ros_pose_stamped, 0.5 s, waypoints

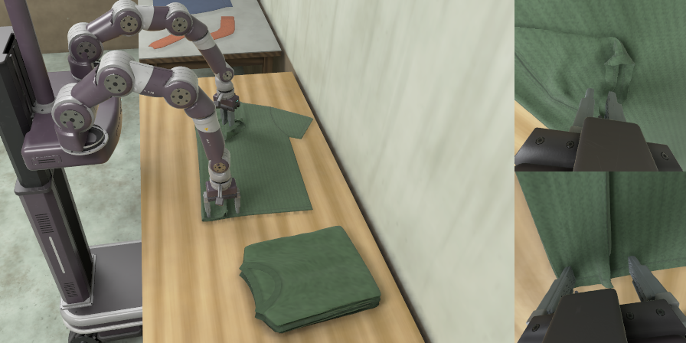R 446 -225 818, 3 0 -100, 100 0 3, 86. L 536 233 846, 6 -5 -100, 74 -67 8, 21. Base. Camera 300 -1291 1955, 18 73 -67, 98 -20 4
right_pose: {position: {x: 0.4458, y: -0.2251, z: 0.8184}, orientation: {x: 0.708, y: 0.706, z: 0.014, w: 0.011}}
right_gripper: {position: 0.0864}
left_pose: {position: {x: 0.5365, y: 0.2326, z: 0.8459}, orientation: {x: 0.913, y: 0.407, z: 0.018, w: 0.037}}
left_gripper: {position: 0.0212}
base: {forward: 0.0000, left: 0.0000, turn_left: 0.000}

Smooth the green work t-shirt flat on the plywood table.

right_pose: {position: {x: 0.4459, y: -0.2254, z: 0.8175}, orientation: {x: 0.708, y: 0.706, z: 0.015, w: 0.012}}
right_gripper: {position: 0.0865}
left_pose: {position: {x: 0.5309, y: 0.2308, z: 0.8246}, orientation: {x: 0.913, y: 0.407, z: 0.018, w: 0.039}}
left_gripper: {position: 0.0137}
